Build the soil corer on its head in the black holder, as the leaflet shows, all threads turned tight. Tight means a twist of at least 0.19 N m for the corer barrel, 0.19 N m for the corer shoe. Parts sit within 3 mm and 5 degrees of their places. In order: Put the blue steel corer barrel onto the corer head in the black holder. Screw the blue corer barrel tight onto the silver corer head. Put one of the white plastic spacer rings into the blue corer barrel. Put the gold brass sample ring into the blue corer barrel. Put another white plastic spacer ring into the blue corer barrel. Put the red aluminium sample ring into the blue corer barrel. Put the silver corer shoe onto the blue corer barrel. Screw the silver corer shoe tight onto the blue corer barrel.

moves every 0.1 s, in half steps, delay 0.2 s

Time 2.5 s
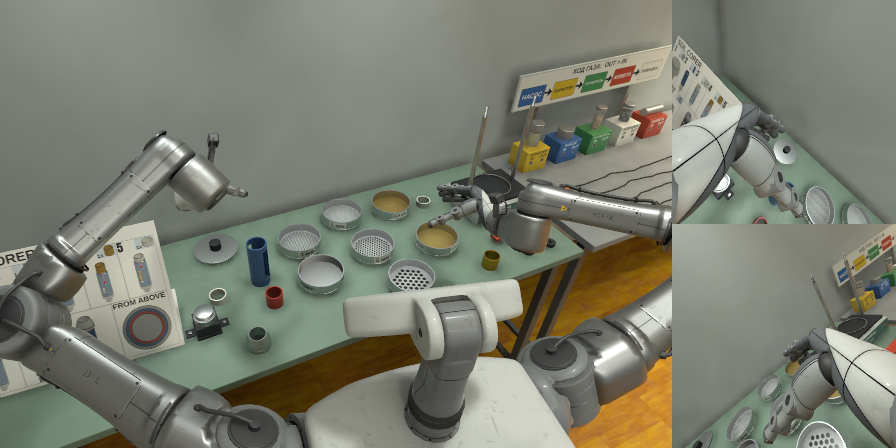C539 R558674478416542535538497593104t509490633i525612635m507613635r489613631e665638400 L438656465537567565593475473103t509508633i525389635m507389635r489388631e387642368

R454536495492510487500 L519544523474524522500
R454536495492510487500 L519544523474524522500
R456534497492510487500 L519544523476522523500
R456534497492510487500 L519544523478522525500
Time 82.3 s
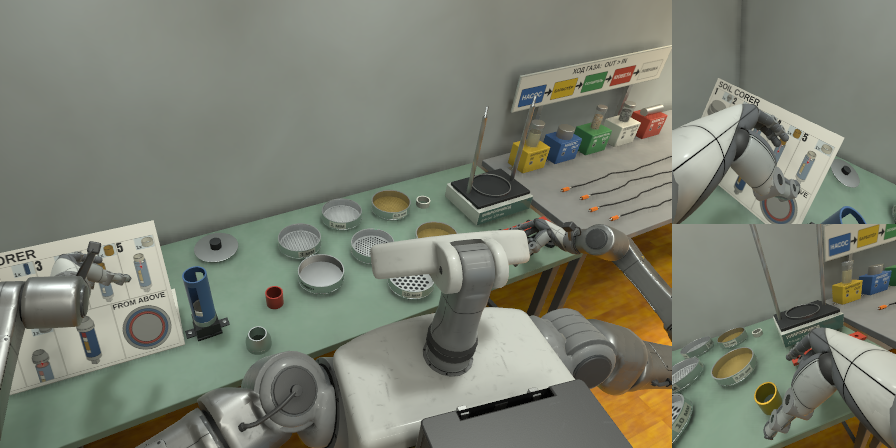C539 R619718494426566508511500599068t509493634i516609635m507547580r489544571e683702385 L389670421532567567590500457062t512488634i525410636m507410635r489457571e402656292

R476526500t501509500i500491500
R467534501t501509500i500491500
R467536503500500498500t501509500i500490500
R471534501t501509500i500489500
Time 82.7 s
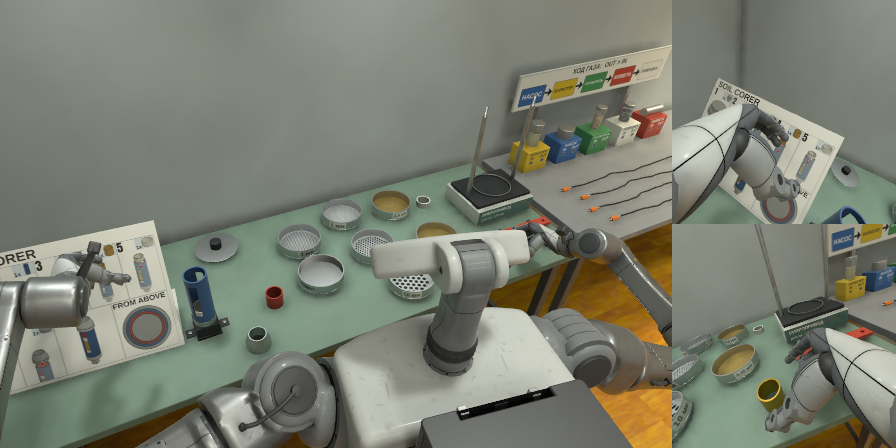C539 R615724495425566508511500599053t511503634i516598636m507547580r489544571e681705386 L389670421532567567590500457062t512488634i525410636m507410635r489457571e402656292

R478526500t501509500i500490500
R484516499t501509500i500490500
R492508499t501508500i500490500
Rt501508500i500489500
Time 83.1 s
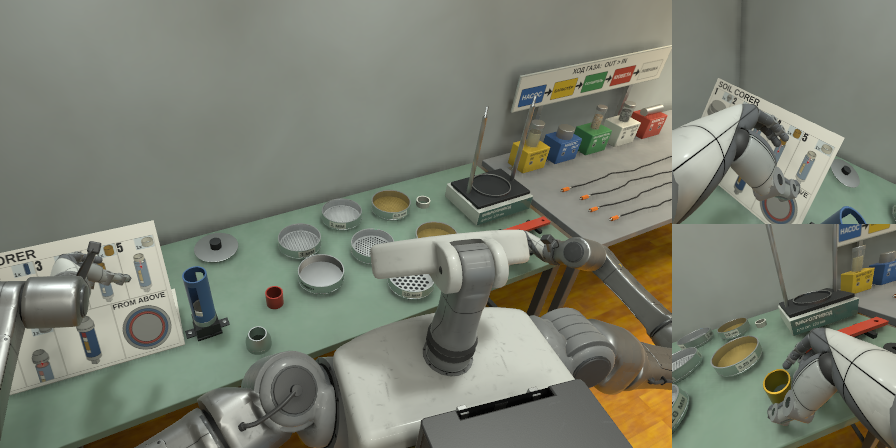C539 R609730495426567508511500599036t513514634i516584636m507547580r489544571e680707388 L389670421532567567590500457062t512488634i525410636m507410635r489457571e402656292

Rt501507500i500489500
Rt501508500i500495500
R500496498t500502499i501494498
R500488498t500509498i502488497m500500497r500500498
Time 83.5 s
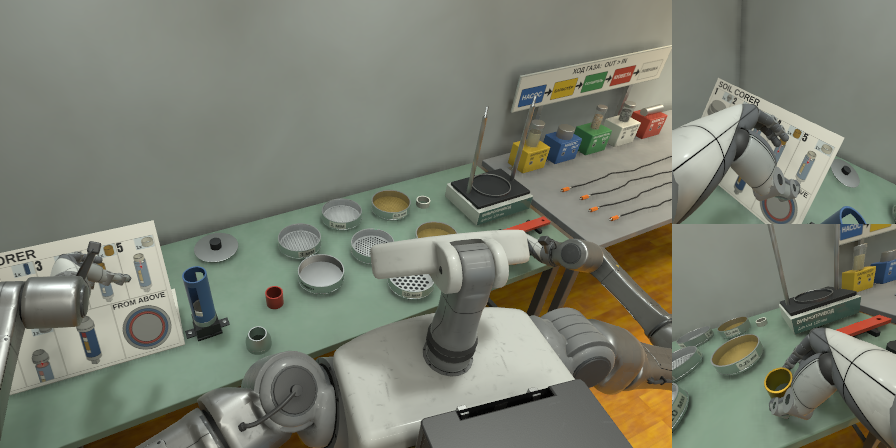C539 R609730495426567508511500599026t513520635i516576636m507547580r489544571e680708388 L389670421532567567590500457062t512488634i525410636m507410635r489457571e402656292

R498474500t501515497i503482495r500500497
R483460495500498500500t501517497i502484496m500500496r500500497
R459450487500494500500t502520496i502482495m500500497r500500497
R430454479500490500500t502519496m500500497r500500497
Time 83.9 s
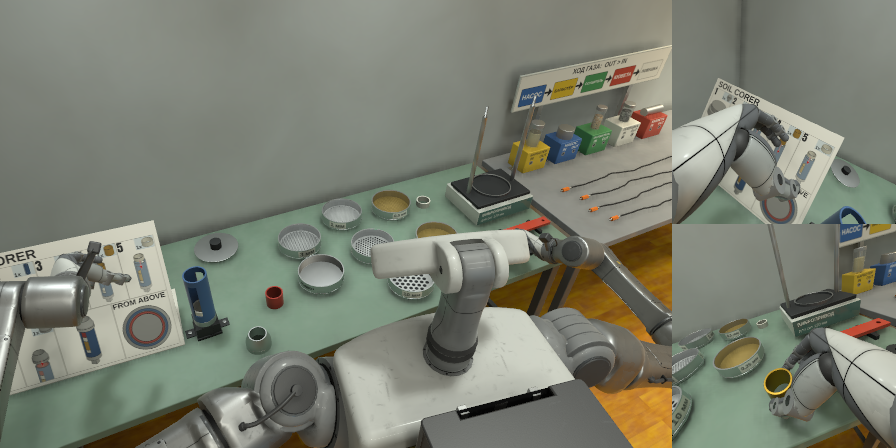C539 R608726495426567508510500599025t513519634i517574635m507547577r489544568e681705389 L389670421532567567590500457062t512488634i525410636m507410635r489457571e402656292

R407464473500488500500t502519496m500500497r500500497
R397470471500486500500t501518497m500500497r500501497e488492553
R395470471500486498500t502518497m500500497r500501497e482498560
R395470471500486498500t502518497m500500497r500501497e475502567
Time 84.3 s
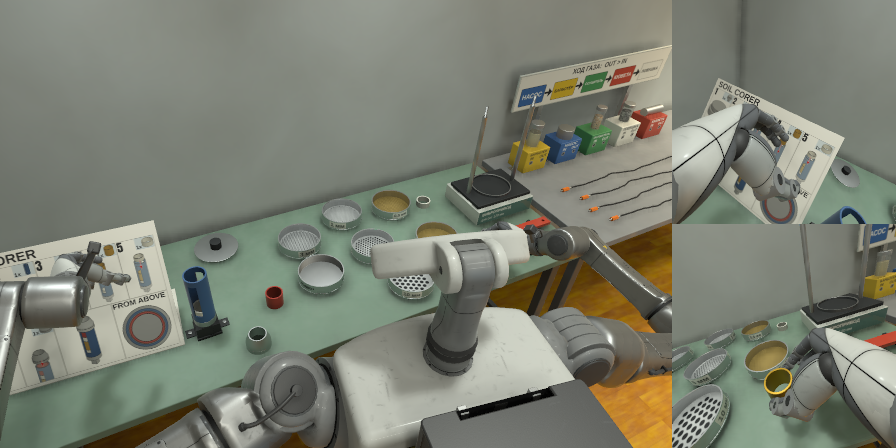C539 R590718490426567502502500600025t514520634i517574635m507548573r489544564e680701398 L389670421532567567590500457062t512488634i525410636m507410635r489457571e402656292

R394470469500486500500t502519496m500500497e468506572
R394470469500486500500t502519496m500501497r500501498e459512577
R393470471500486500500t502519496e451516581
R395470471500486500500t502518497r500502499e442518582
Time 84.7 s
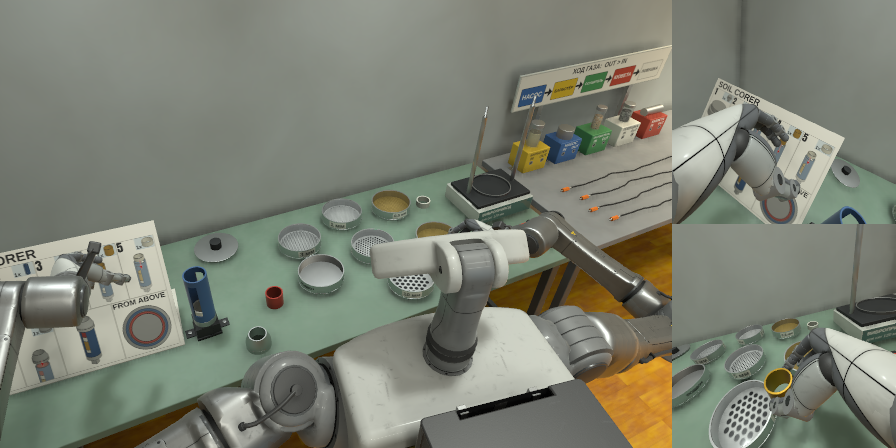C539 R567712484427568494492500600025t514520634i517574635m507548569r489545561e674702413 L389670421532567567590500457062t512488634i525410636m507410635r489457571e402656292

R395472471500486498500t502518497e434518585
R394472469500486498500t502518497
R393470471500486500500t502519496
R396470469500486500500t502519496
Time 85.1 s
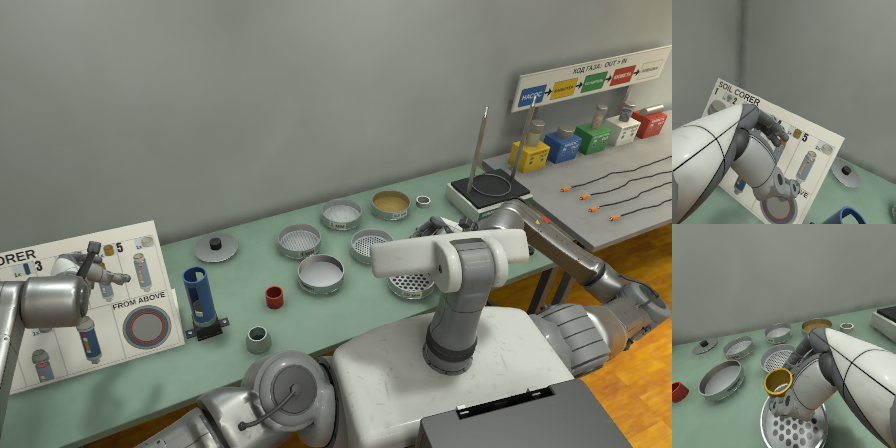C539 R544707478429569487483500598025t513520634i517574635m507549568r489547560e660706430 L389670421532567567590500457062t512488634i525410636m507410635r489457571e402656291

R397470471500486500500t502519496
R395470471500486500500t502518497e397506573
R395470471500486498500t502518497e392502568
R396472469502486498500t502518497
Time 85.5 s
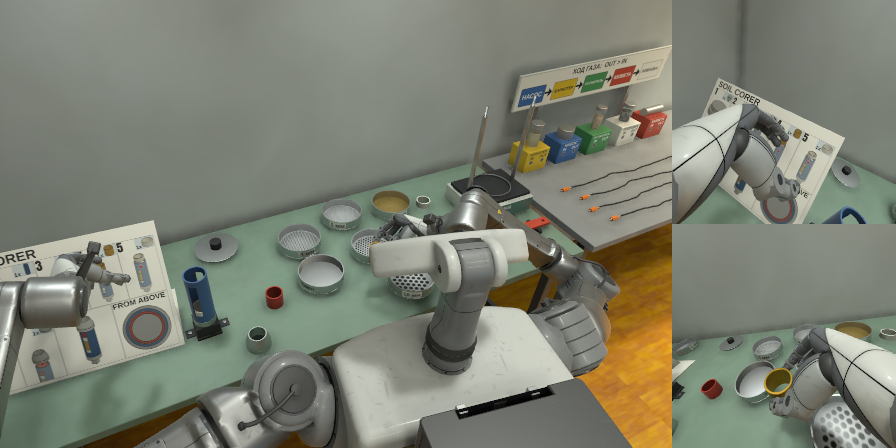C539 R521701472431569480472501596025t514520634i517574635m507549568r489547560e640707447 L389670421532567567590500457062t512488634i525410636m507410635r489457571e402656291

R396470469502486500500t502519496
R396470469500486500500t502519496
R395470471500488500500t502519496e386484539
R395472471502488500500t502518497e388484531
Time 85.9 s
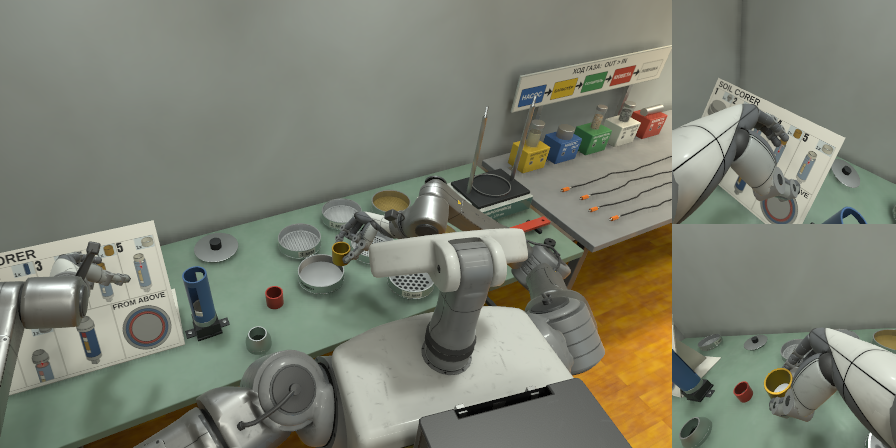C539 R498696465434570473462501593025t514520634i517574635m507549568r489547560e617704459 L389670421532567567590500457062t512488634i525410636m507410635r489457571e402656291

R398472469502486500500e391480523
R397470471500486500500e392476517
R397470471500488500500t502519497e393472511
R395470471502488502500t502519496e396470504
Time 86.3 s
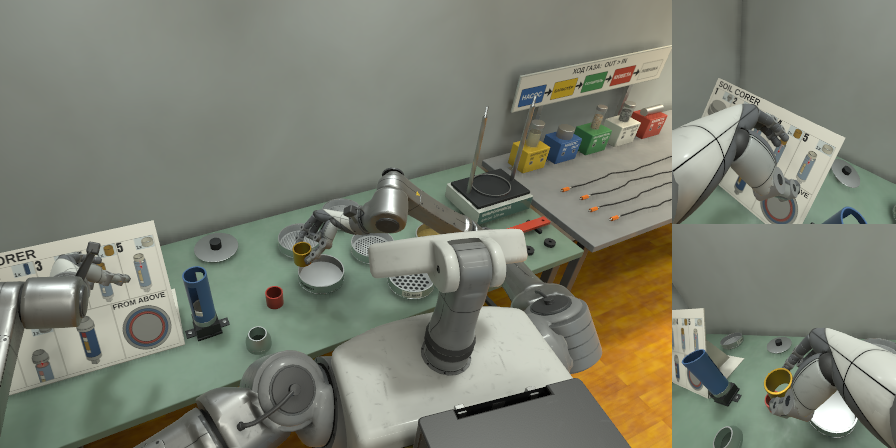C539 R476690459438571466453501588025t514520634i517574635m507549568r489547560e593699465 L389670421532567567590500457062t512488634i525410636m507410635r489457571e402656291

R395470471502488502500e399468498
R397470471500488500500e400468492
R397472471500486500500t502518497e406458491
R401472472500488502500e421430498
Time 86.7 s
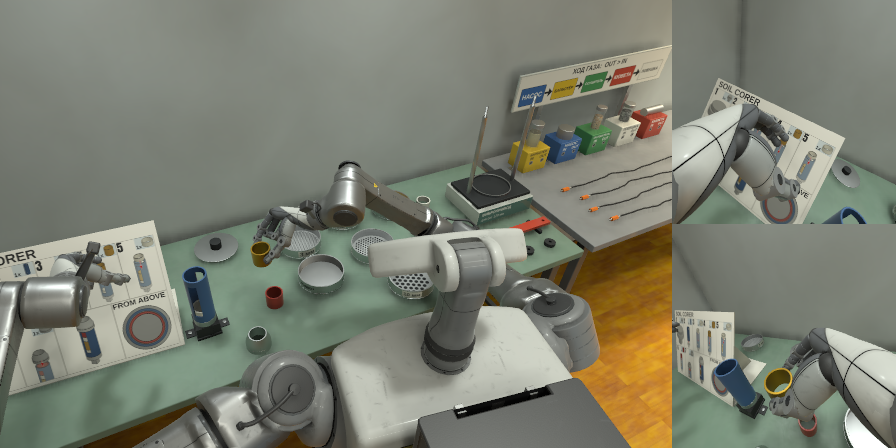C539 R453685452442572461445501583025t514520634i517574635m507549568r489547560e571692465 L389670421532567567590500457062t512488634i525410636m507410635r489457571e402656291

R410474478502490502500e437418500
R435478486502492502500t503519496e450444494
R459484491
R482490497500498502500
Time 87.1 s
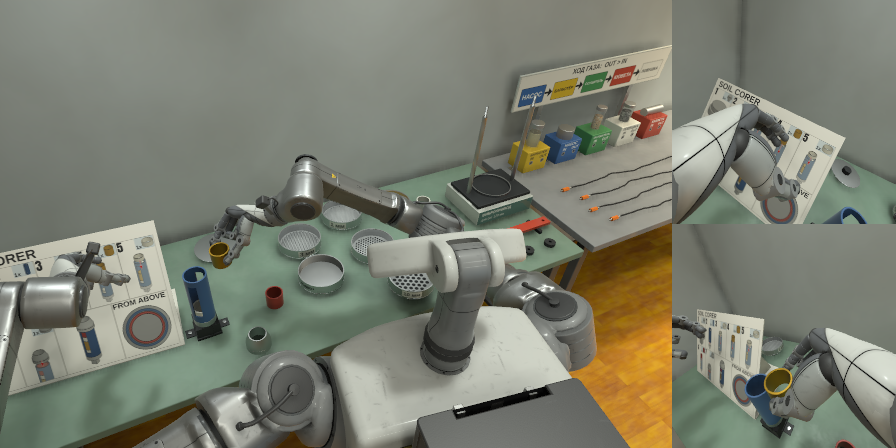C539 R434680447446572457438501578025t514520634i517574635m507549568r489547560e557678464 L389670421532567567590500457062t512488634i525410636m507410635r489457571e402656291

R496494499t502518497
hold
hold
R491500494502502498500
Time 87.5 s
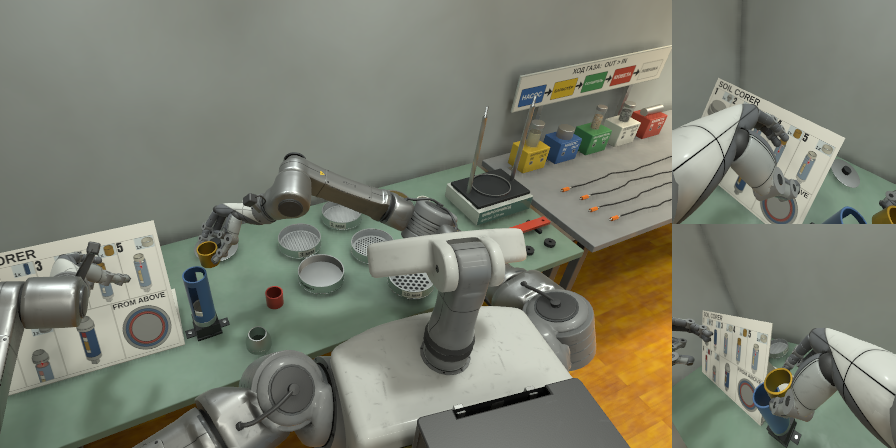C539 R431679447446572456437501578025t514520634i517574635m507549568r489547560e554677463 L389670421532567567590500457062t512488634i525410636m507410635r489457571e402656291

R480504489503502492500
R471506479506500489500t503519496
R470506473508500489500
R476506474507500493500
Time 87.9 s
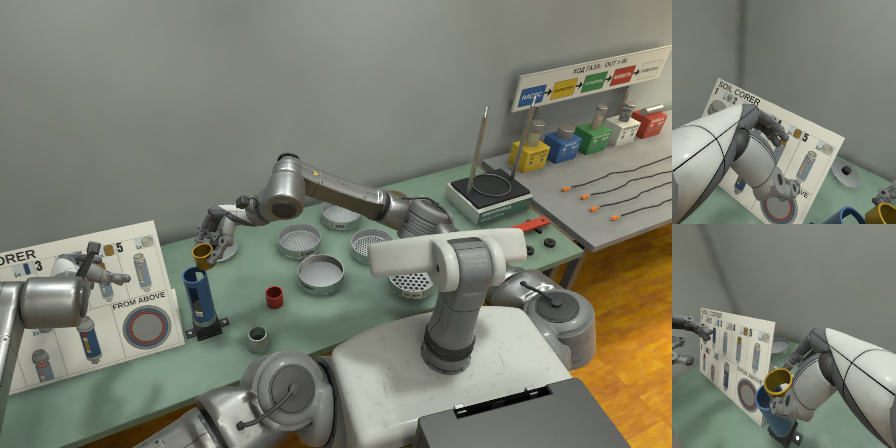C539 R427681445450575458437502578025t514520634i517574635m507549568r489547560e549673462 L389670421532567567590500457062t512488634i525410636m507410635r489457571e402656291

R485506481505500497500
R493506491
R497506495
R499504496
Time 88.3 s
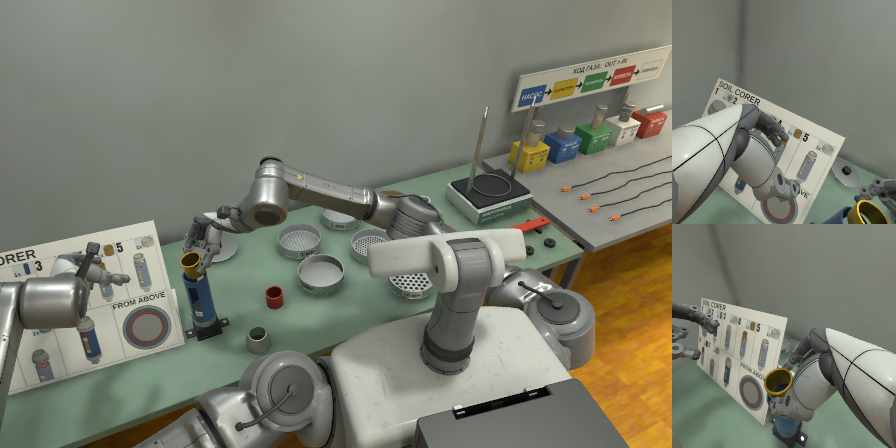C539 R423683441453579460437501578025t514520634i517574635m507549568r489547560e544671459 L389670421532567567590500457062t512488634i525410636m507410635r489457571e402656291

R499502496500500502500
R501500496495500505500
R504502499490500511500
R508504503487500516500
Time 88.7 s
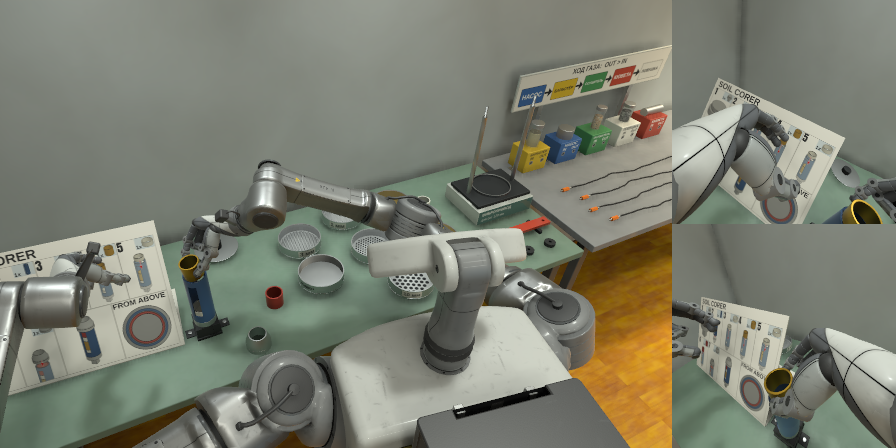C539 R422684440451577459437502578025t514520634i517574635m507549568r489547560e544672459 L389670421532567567590500457062t512488634i525410636m507410635r489457571e402656291

R509506506487500518500
R508508503490500515500
R508510501492500509500
R504512501
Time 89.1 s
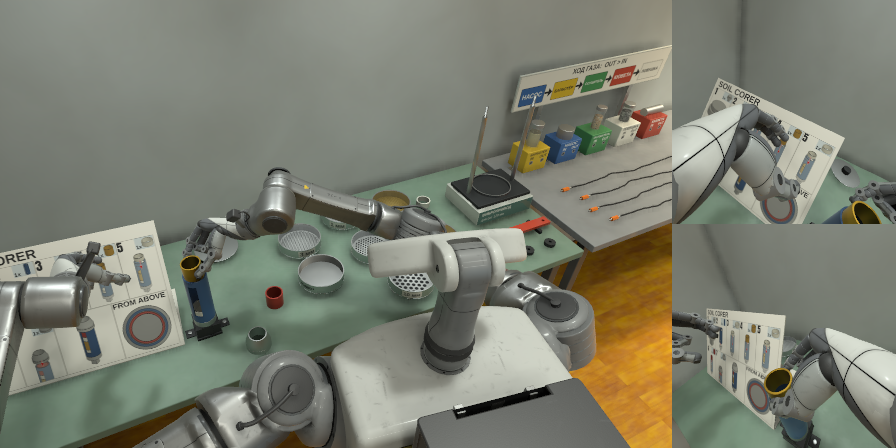C539 R423685441443568453437501578025t514520634i517574635m507549568r489547560e548681460 L389670421532567567590500457062t512488634i525410636m507410635r489457571e402656291

R504510499500500500500
R502506498
hold
hold
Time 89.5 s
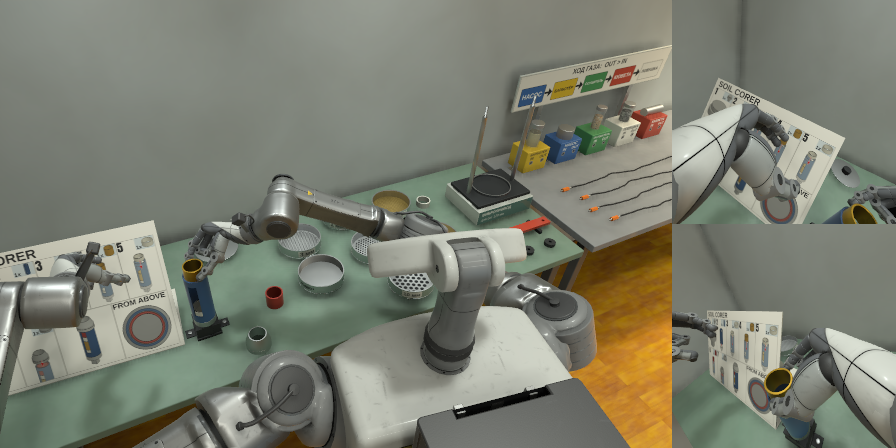C539 R423688441442566452437501578025t514520634i517574635m507549568r489547560e550683460 L389670421532567567590499457062t512488634i525410636m507410635r489457571e402656291

hold
Rt502509499i501491498
Rt500499500i500499500
R502496498i500501500
hold
Rt500500499i500501500
Rt500499500i500503500m500499502r500499502
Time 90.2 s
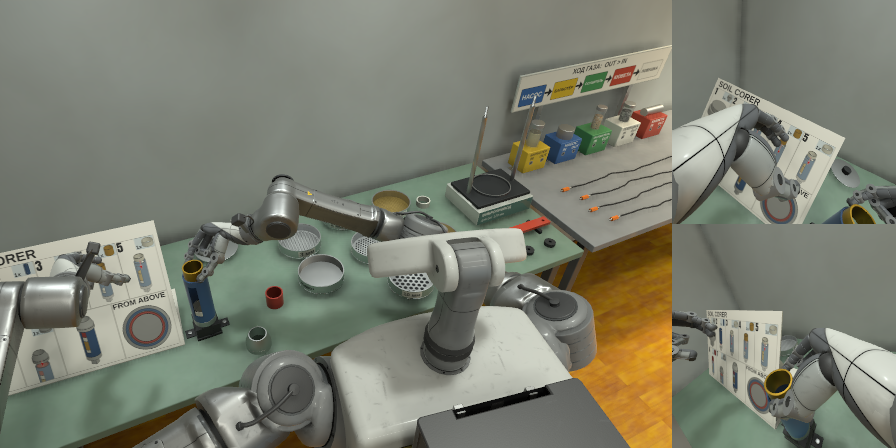C539 R423688441442566452437501578028t513518634i516575635m507549568r489547560e549683460 L389670421532567567590500457062t512488634i525410636m507410635r489457571e402656291

Rt499496500i500509500m500499506r500498505
Rt499494500i500511500m500498508r500499506
Rt499496500m500499508r500499506
Rt500499500m500500506r500499505
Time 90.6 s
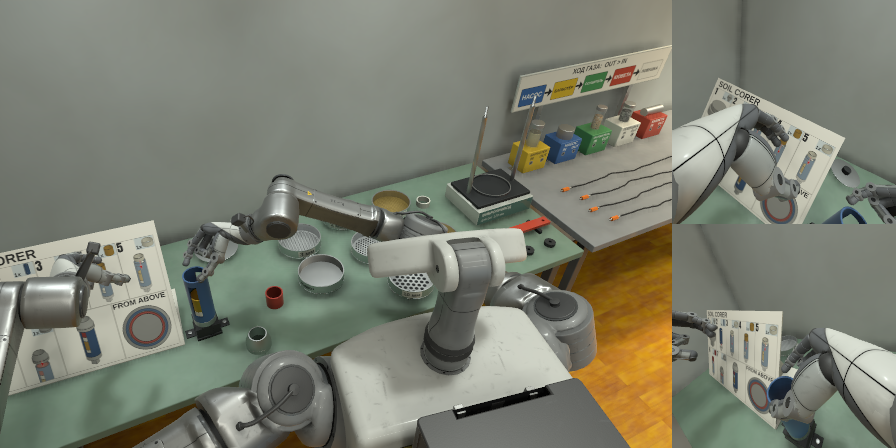C539 R423688441442566452437501578034t513515634i516583635m507547574r489545565e549683460 L389670421532567567590500457062t512488634i525410636m507410635r489457571e402656291

Rt500501500r500498504
Rr500499503
hold
hold
R510486504t500496500i500504500e498500500
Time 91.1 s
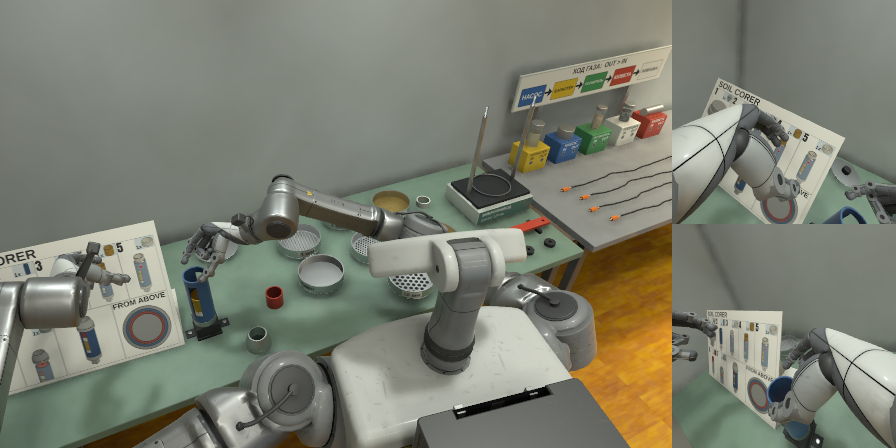C539 R423688441442566452437501578037t513514634i516587635m507547580r489544571e549683460 L389670421532567567590500457062t512488634i525410636m507410635r489457571e402656291

R517474509t499494500i500507500
R531466519500504498500
R548464532500508500500i500503500
R568480545500516500500
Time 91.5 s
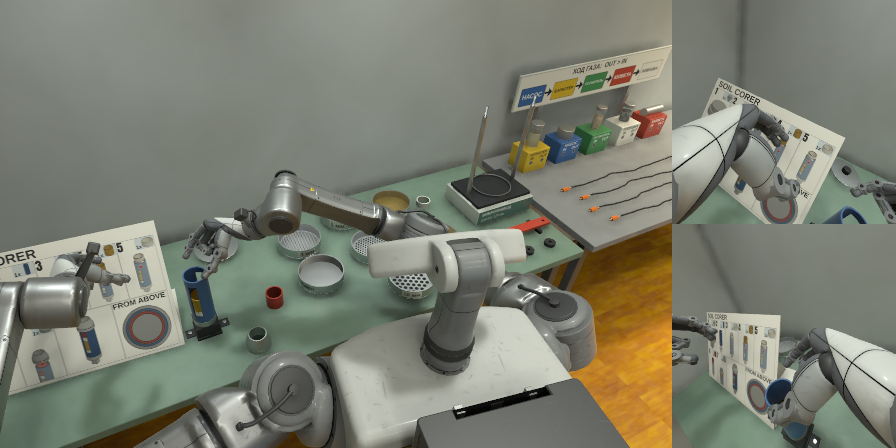C539 R426683444442567453438502578045t512509634i516593635m507547580r489544571e551681461 L389670421532567567590499457062t512488634i525410636m507410635r489457571e402656291

R582502556500522500500e573512526
R589514561500524500500e576524520
R591518561502526500500
R590518559502526500500
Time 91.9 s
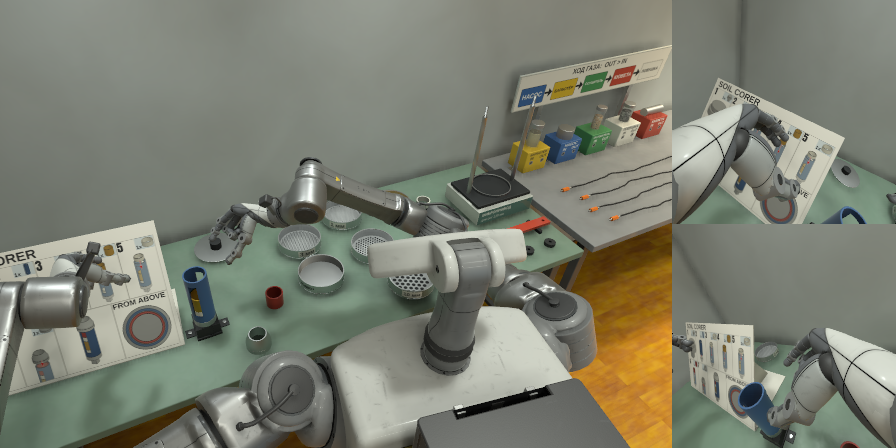C539 R441683455436567462450501587046t512508634i516594636m507547580r489544571e566683467 L389670421532567567590500457062t512488634i525410636m507410635r489457571e402656291

R590518559500526498500
R591516561500526498500e576516506
R589516561500526498500
R589518561500528500500
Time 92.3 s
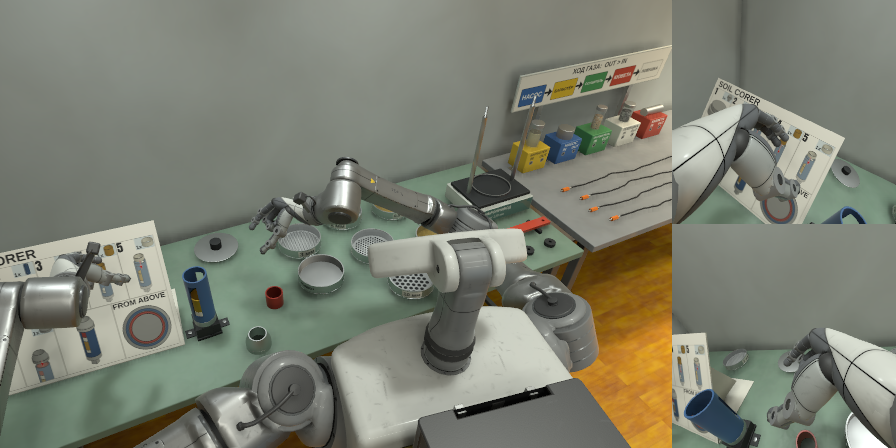C539 R460686469430567476468501595046t512508634i516594636m507547580r489544571e584686469 L389670421532567567590499457062t512488634i525410636m507410635r489457571e402656291

R589518561500528500500
R589518561500526498500
R589516561500526498500e568512491
R589518561500528500500
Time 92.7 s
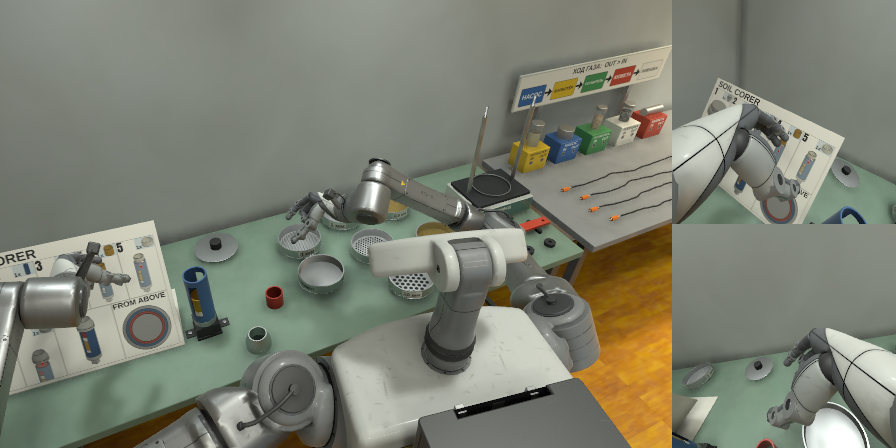C539 R478690482426567490487501599046t512508634i516594636m507547580r489544571e600689468 L389670421532567567590500457062t512488634i525410636m507410635r489457571e402656291

R588516559500528500500
R589516561500526500500
R588516561500526498500
R588518561502528498500e555508483
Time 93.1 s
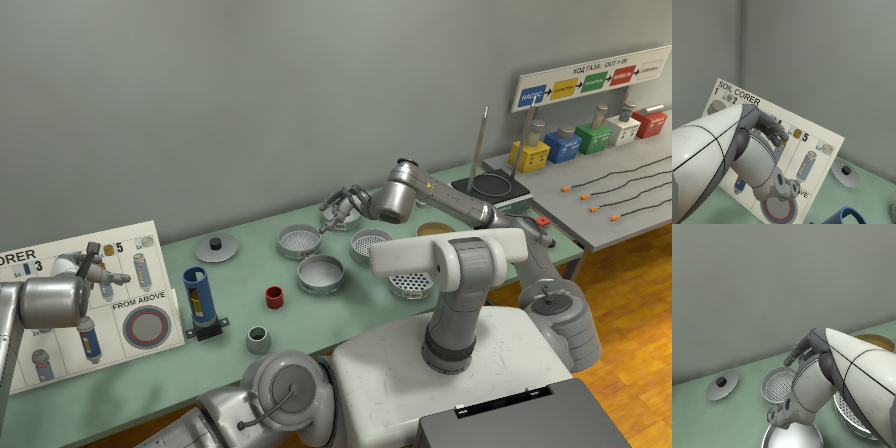C539 R497694496426567504507501600046t512508634i516594636m507547580r489544571e615691465 L389670421532567567590499457062t512488634i525410636m507410635r489457571e402656291

R588516561502528500500e552510480
R588518561500526500500e550508480
R588516561500526500500
R588516561500528500500
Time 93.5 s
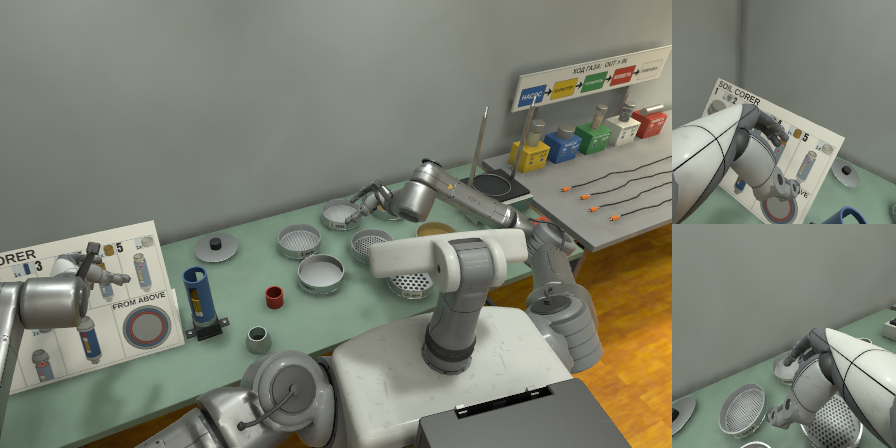C539 R516698510428567519526501597046t512508634i516594636m507547580r489544571e627692461 L389670421532567567590500457062t512488634i525410636m507410635r489457571e402656291

R586516560500528500500
R586516560502528498500
R588518561502528498500
R588516561500528500500e527504484
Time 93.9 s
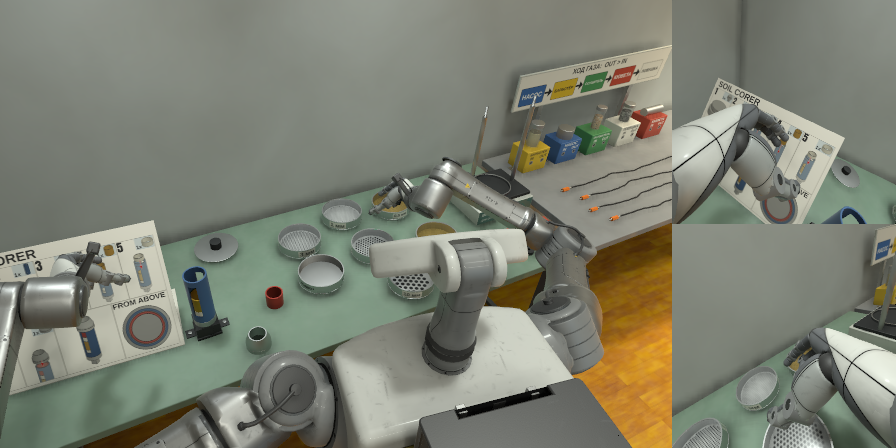C539 R534702524433567533545500590046t512508634i516594636m507547580r489544571e636692457 L389670421532567567590500457062t512488634i525410636m507410635r489457571e402657291

R586516558500526500500e521506485
R588516561502528498500
R586518560500528500500
R586516560500528500500
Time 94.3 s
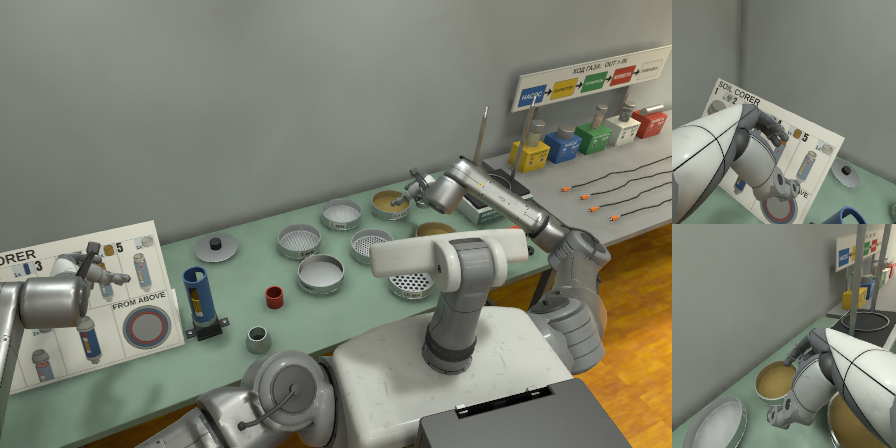C539 R553706537441567546561500579046t512508634i516594636m507547580r489544571e642692454 L389670421532567567590500457062t512488634i525410636m507410635r489457571e402656291

R584516560502526500500
R572524556502522498500
R557532552500518498500
R535542546500512500500
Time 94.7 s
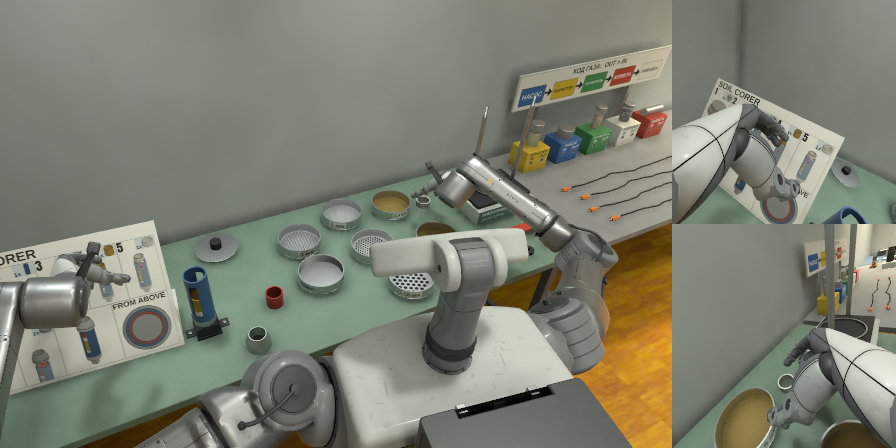C539 R570710551450567555574500567046t512508634i516594636m507547580r489544571e644692452 L389670421532567567590500457062t512488634i525410636m507410635r489457571e402656291

R518548539
R508544528e479526503
R503530517
R501514506
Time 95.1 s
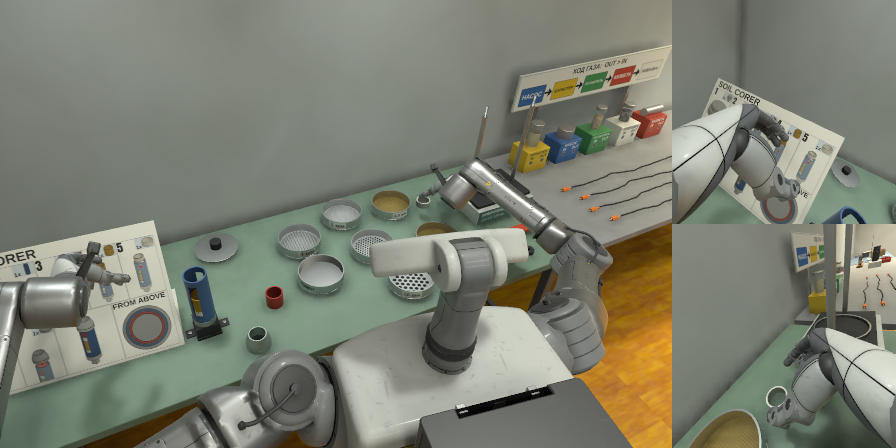C539 R575720560453567558578500563046t512508634i516594636m507547580r489544571e641695453 L389670421532567567590500457062t512488634i525410636m507410635r489457571e402656291

hold
hold
hold
hold
